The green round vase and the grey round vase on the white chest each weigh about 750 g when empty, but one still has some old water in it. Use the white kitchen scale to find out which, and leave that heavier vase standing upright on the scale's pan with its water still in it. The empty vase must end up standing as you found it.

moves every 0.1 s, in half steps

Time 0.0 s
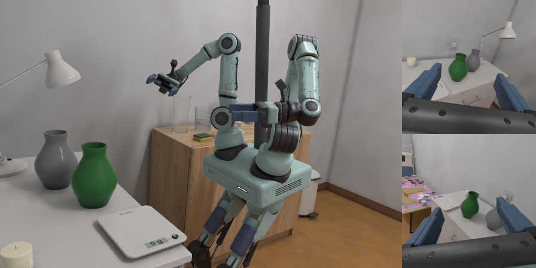C515 R466548586479507403410460517094e537501627 L529552492400508503503496600094e594500549

hold
hold
hold
Re496494500 L500498498e500492492
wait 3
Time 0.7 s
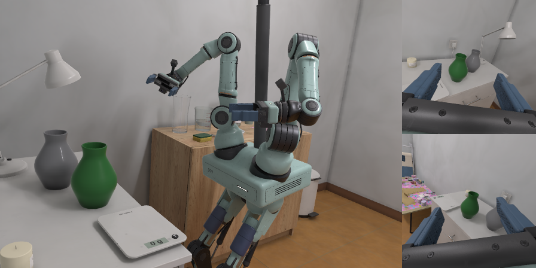C515 R466548586479507403410460517094e537500627 L529551492400507503503496600094e594499548

hold
hold
hold
R498496498 L498498498
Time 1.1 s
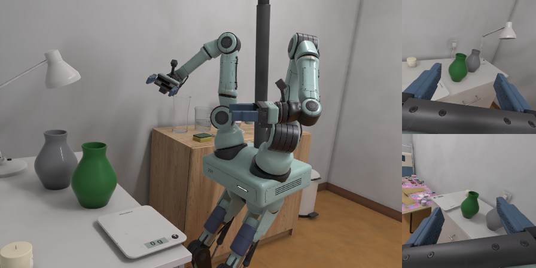C515 R466548586479507403410460517094e537500627 L529551492400507503503496600094e594499548

R498484498e505490516 L513492478500490496500e566498500
R498464498e509474528 L501466484500496498500e620494490
R498446498498500502500e511460536 L486432493496502504500e615480482
R496442496e511454532 L466414497496508508500e561466478
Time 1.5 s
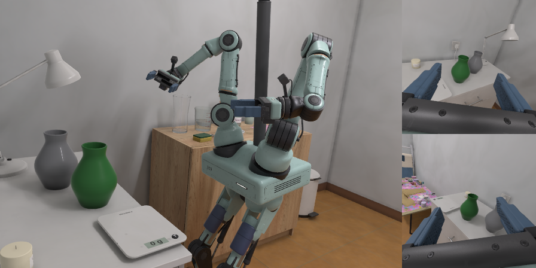C515 R466543586479506402410460517094e538497631 L530546490400507501501497600094e608498547

R494450496e509456524 L464418489494504508500e507456484
R498464502502500498500e509468520 L472438487496502506500e489460486
R506484504e511484518 L488466492
Re509498514
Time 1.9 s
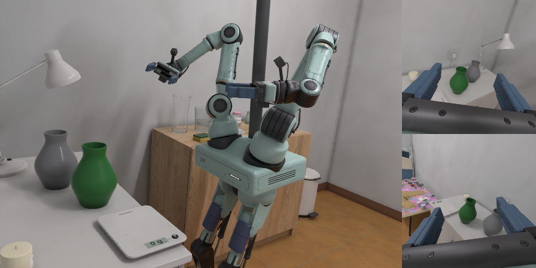C515 R465536586479506403410460517094e540490635 L524534489400503503503499600094e609492544

hold
hold
hold
hold
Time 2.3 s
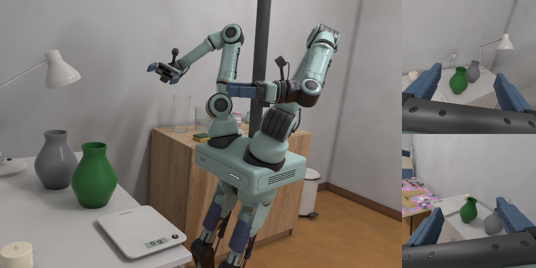C515 R466536586479507403410460517094e541491636 L525534489400503503503499600094e609492544

R494502488502500498500
R491506478504502498500
R484514457508504494500
R476520433514506491500
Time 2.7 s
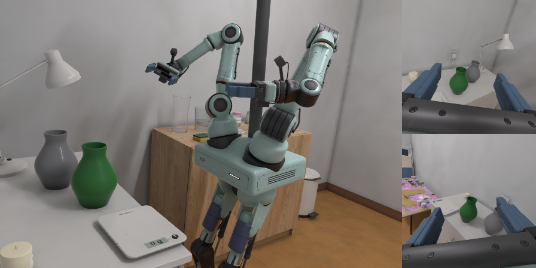C515 R465537583478509403409461517094e540491635 L524534489400503503503499600094e608492544

R465530405520508487500
R458536389525510483500
R456540382529512479500
R456540382531512479500
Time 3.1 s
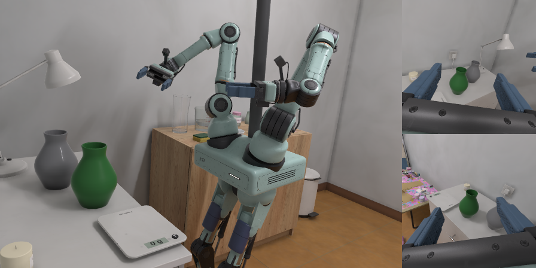C515 R459542568475521405407466516094e535490634 L524534489400503503503499600094e608492544

R456542384533514477500
R456542384535514477500
R458544385537516475500
R460542389537514477500
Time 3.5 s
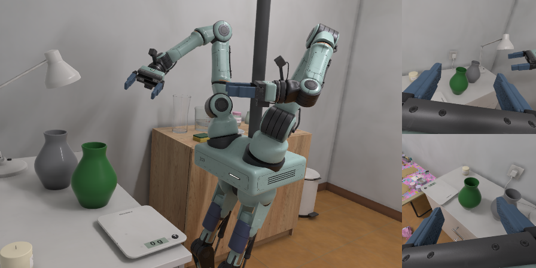C515 R451549549474543414404476517094e523489630 L524534489400503503503499600094e608492544

R465534407531514481500
R471524427523512485500
R476520443518510487500
R480518449516508489500
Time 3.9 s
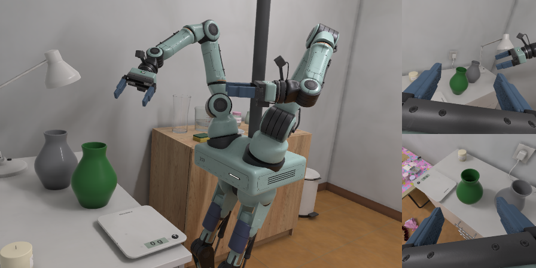C515 R446555533474561425403484521094e510490625 L524534488400503503503499600094e608492544

R480518449516506489500
R478518447518508489500
R478520445518508487500
R478522445518508487500
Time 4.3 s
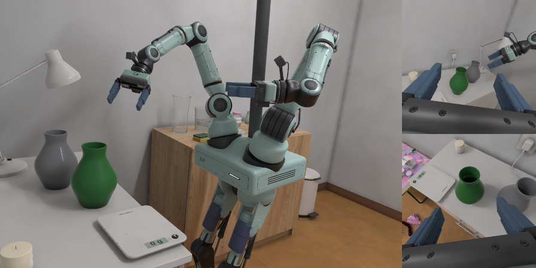C515 R442559523476571433403489523094e496494621 L524534489400503503503499600094e608492544

R474530433521510485500
R467540415527512483500e422542401
R462550397531514481500e427550365
R460556391531512481500e446556342
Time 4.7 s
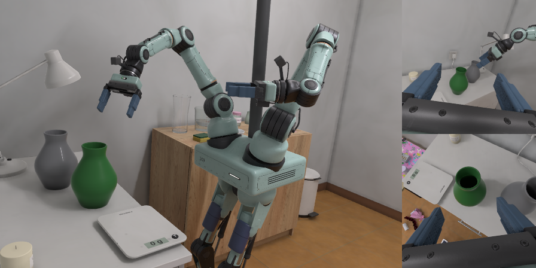C515 R437565510480581445404495528094e483501607 L524534489400503503503499600094e609492544

R466556399527510483500e466558345
R471554411522508487500e483558361
R480546435516506491500e492550394
R486536458510504496500e497536428
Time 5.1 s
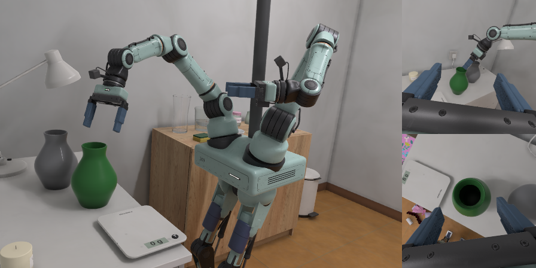C515 R432574494486590459405500532094e478511582 L524534488400503503503499600094e609492544

R493522480
R498512492502502498500
hold
hold
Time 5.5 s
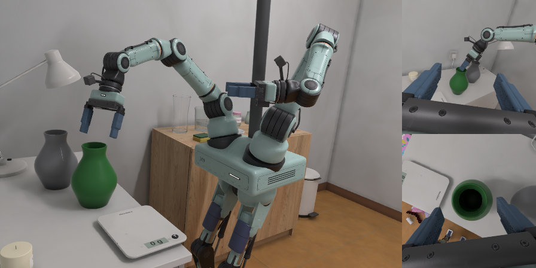C515 R431577492486591461406500533094e478513577 L524534489400503503503499600094e609492544

hold
R498508496
R496522494
R493548486e501512476
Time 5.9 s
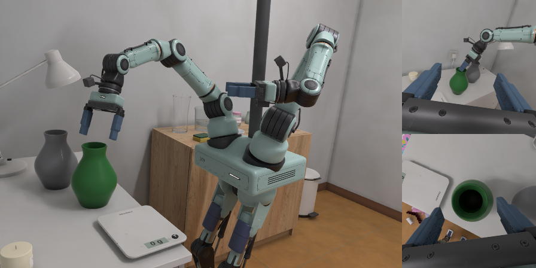C515 R431579491486591461406500534094e478514577 L524534489400503503503499600094e609492544

R491566480e505520464
R491572478
R491566480
R493552486
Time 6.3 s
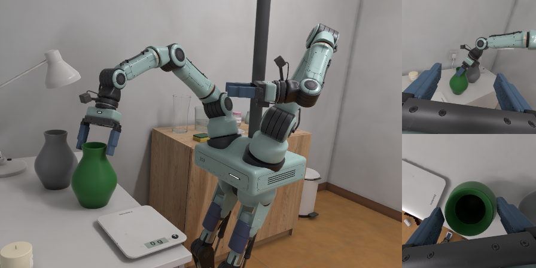C515 R429591488487591461406500533094e477518571 L524534488400503503503499600094e608492544

R496536492
R496520494
R500510498
hold
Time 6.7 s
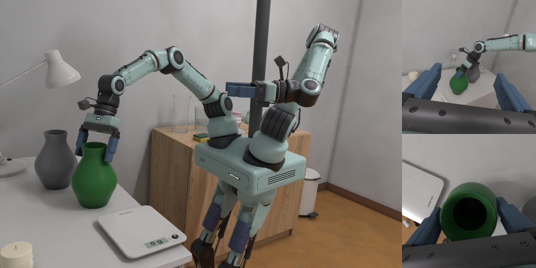C515 R429594487487591461406500534094e477520569 L524534488400503503503499600094e609492544

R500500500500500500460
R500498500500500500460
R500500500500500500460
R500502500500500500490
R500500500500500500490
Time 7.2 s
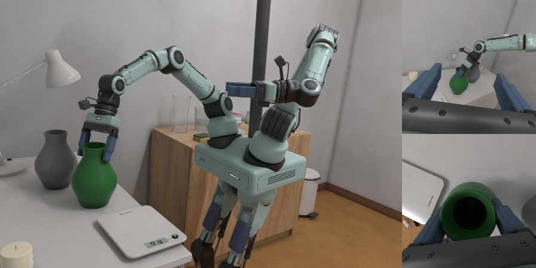C515 R429594487486591461406500533079e477520570 L524534489400503503503499600094e609492544

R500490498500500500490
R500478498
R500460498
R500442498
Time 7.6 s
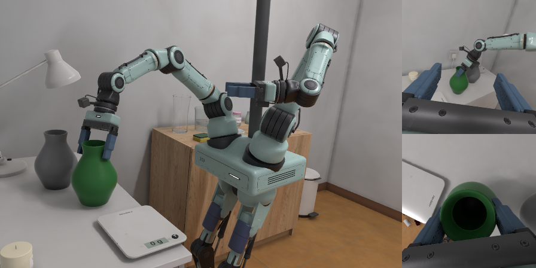C515 R429591487487591462406500533079e477520569 L524534488400503503503499600094e609492544

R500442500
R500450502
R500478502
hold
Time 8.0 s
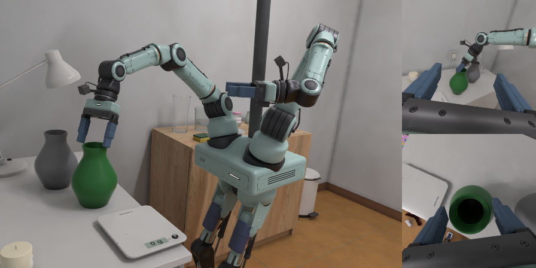C515 R429583487486591461406500534079e478517571 L524534489400503503503499600094e609492544

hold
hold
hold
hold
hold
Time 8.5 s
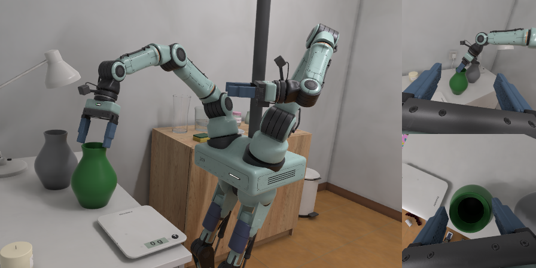C515 R429584487486591461406500534079e478517570 L524534489400503503503499600094e609492544

hold
R500502500500500500490
R502502498500500500521
R502502500
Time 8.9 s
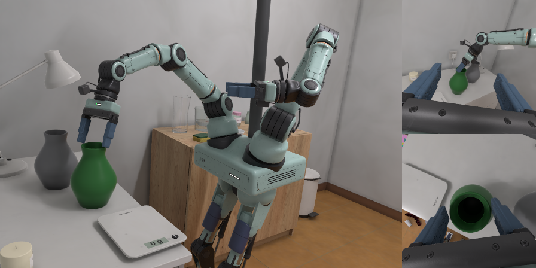C515 R429584487486591461406500534091e479517570 L524534489400503503503499600094e609492544

hold
hold
hold
hold
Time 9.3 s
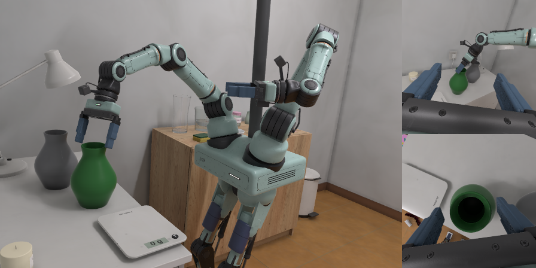C515 R429584487486591461406500534094e479517570 L524534489400503503503499600094e609492544

R500502500
R500512500
R498524500
R498542500
R496550498
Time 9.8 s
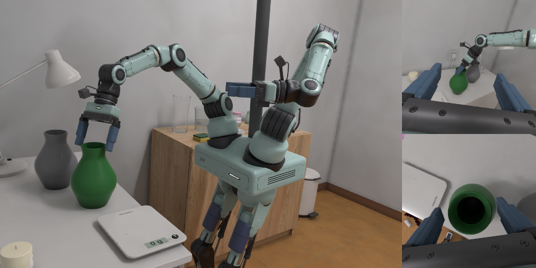C515 R429586487486591461406500534094e478518570 L524534489400503503503499600094e609492544

R498548498
R498538498
R500522500
R500510500
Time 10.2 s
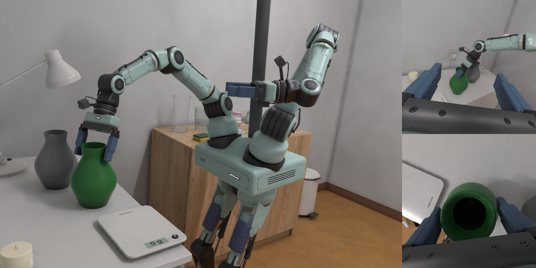C515 R428594486486591461406500534094e477520569 L524534489400503503503499600094e609492544

hold
R500500500500500500460
R500500500500500500460
R500500500500500500460
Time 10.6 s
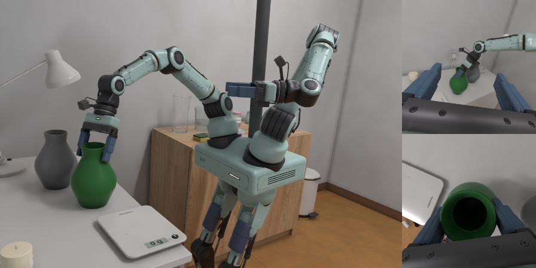C515 R428594486486591461406500534080e477520569 L524534489400503503503499600094e609492544

R498506500500500500490
R500502500500500500490
R500494500500500500490
R500482500
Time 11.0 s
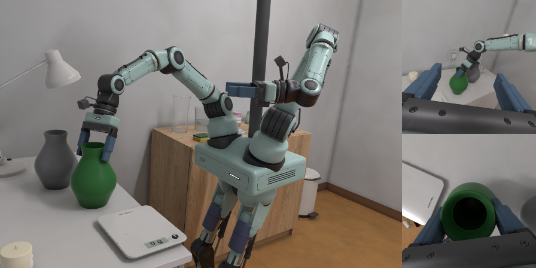C515 R428594486486591461406500534078e477520569 L524534489400503503503499600094e609492544

R500462500
R500444500
R500438498
R502448500
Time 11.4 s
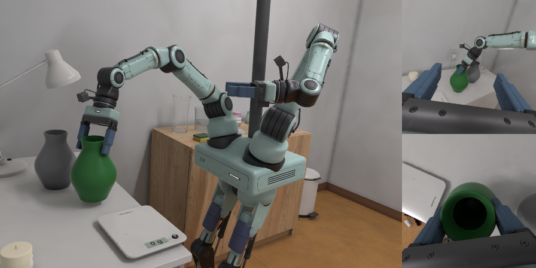C515 R428589487487591461406501534078e478519570 L524534488400503503503499600094e609492544

R500466500
hold
R500490502
hold
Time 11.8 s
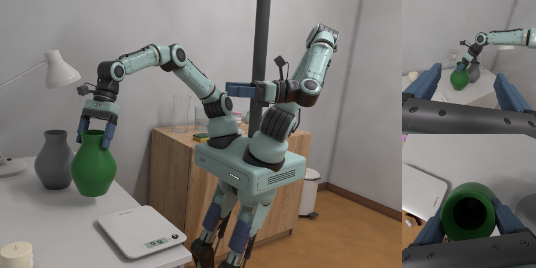C515 R428584486487591461406500534078e478518570 L524534488400503503503499600094e609492544

hold
hold
hold
R506496498500498500500
R510496492
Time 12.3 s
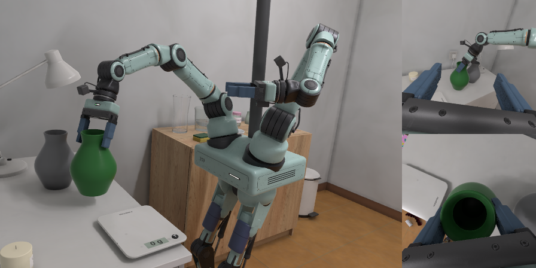C515 R428584486487591461406500533078e479518570 L524534488400503503503499600094e609492544

R521496483500496500500
R531496475500496502500
R543496464500492502500
R554496456500490500500
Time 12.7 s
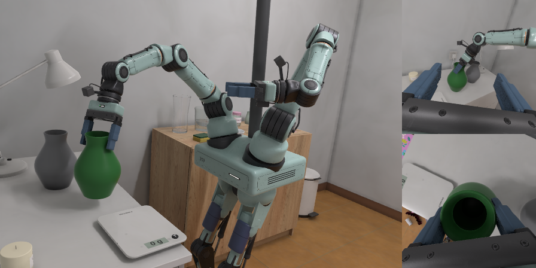C515 R434584482487591461405500530078e480518568 L524534488400503503503499600094e609492544

R568496443498488498500
R578496435498488500500
R585494429498488500500
R589494427500486500500
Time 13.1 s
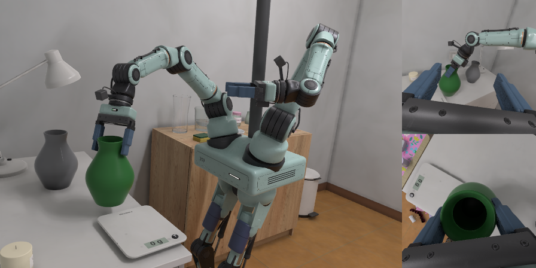C515 R445584472490591460403500524078e485519562 L524534488400503503503499600094e609492544

R589494427500486500500
R587496429500486500500
R578498433498488500500
R570500441500488500500
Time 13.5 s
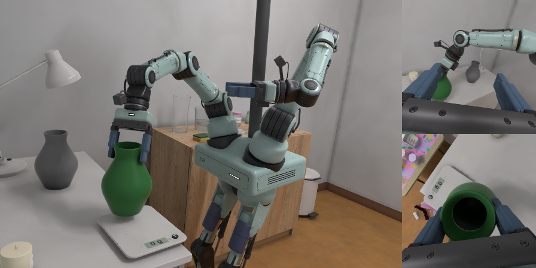C515 R461584458494591459401500516078e491523553 L524534488400503503503499600094e609492544

R556508452498490500500
R547514462500492500500
R533520473498494500500
R523522483500496500500
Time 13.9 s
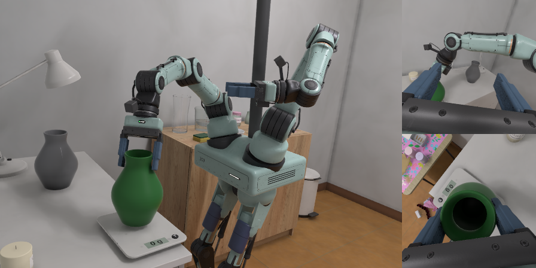C515 R468587452496591459401500511078e495528547 L524534488400503503503499600094e609492544

R512520492
R504514498
R500506500
hold
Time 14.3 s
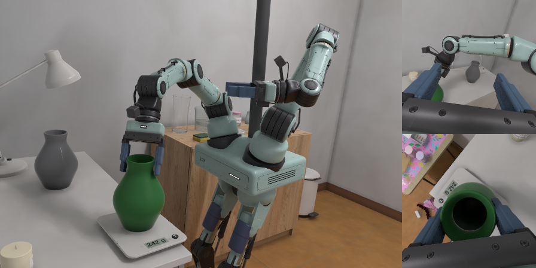C515 R469589451496591459401500510078e495530546 L524534489400503503503499600094e609492544

hold
R500504500500500500516
R500502500
hold
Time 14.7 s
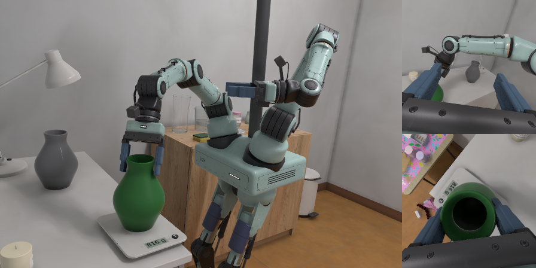C515 R469589451496591459401500511078e495530546 L524534489400503503503499600094e609492544

hold
hold
hold
R500500500
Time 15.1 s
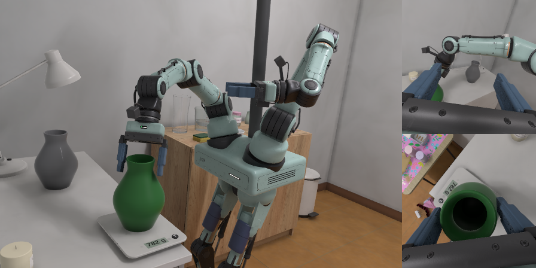C515 R469590451496591459401500511094e495530546 L524534489400503503503499600094e609492544

hold
hold
R500500500500500500460
R500500500500500500460
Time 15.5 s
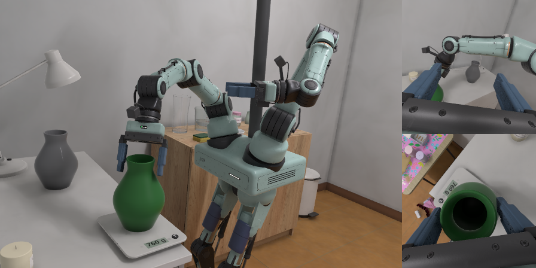C515 R469590451496591459401500511080e495530546 L524534489400503503503499600094e609492544

R500500500500500500460
R500500500500500500490
R500494500500500500490
R500482500500500500490
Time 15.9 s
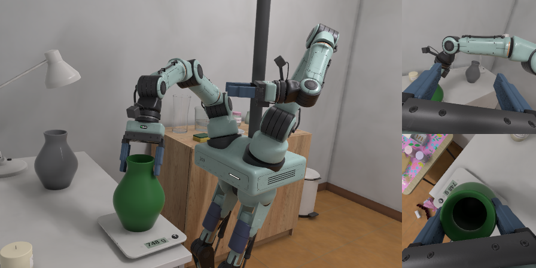C515 R469589451496591459401500511078e495530546 L524534489400503503503499600094e609492544

R500470500
R500458500
R502460500
R502468500
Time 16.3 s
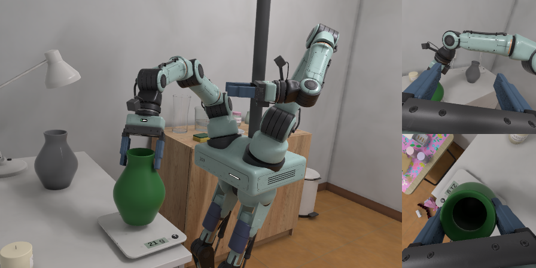C515 R469585451496591459401500511078e496529546 L524534488400503503503499600094e609492544

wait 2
R500494502
R500496502
hold
R496496504
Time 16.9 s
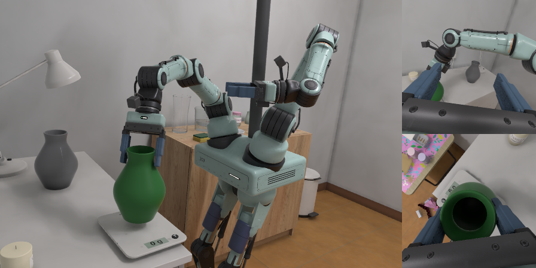C515 R469583451496591459401500511078e496529546 L524534488400503503503499600094e609492544

R492494508
R483494517500502500500
R471494527500506500500
R455496540500508500500
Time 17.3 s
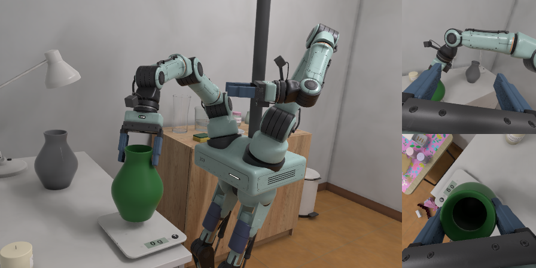C515 R467583453496591459401500511078e495527548 L524534488400503503503499600094e609492544

R442496552500510500500
R428494565500512500500
R415494577500514500500e458466558
R405496586500516500500e454470562
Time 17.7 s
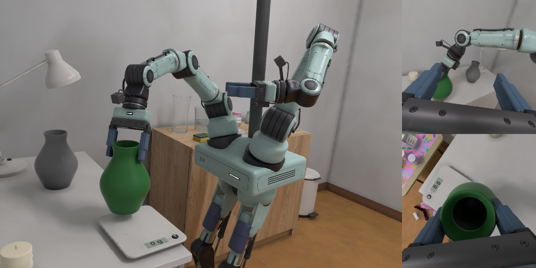C515 R456583463493591459402500518078e490522555 L524534488400503503503499600094e609492544

R399498590500516500500e454474562
R405502586500516500500
R411510579500516500500
R424522569500514500500
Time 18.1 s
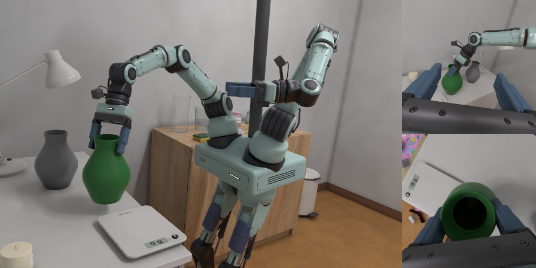C515 R439584477489591460404500527078e482518565 L524534488400503503503499600094e609492544

R438534558502510500500
R454538544500508502500
R467540531
R481534519500504500500
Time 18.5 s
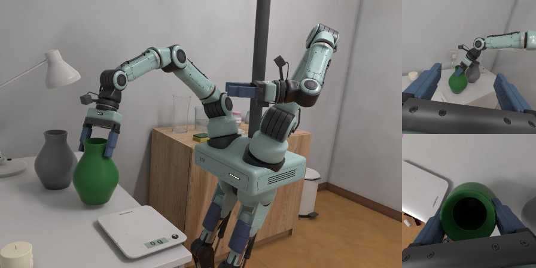C515 R430590485487591461405500532078e479519569 L524534489400503503503499600094e609492544

R490526510
R498516504
hold
hold
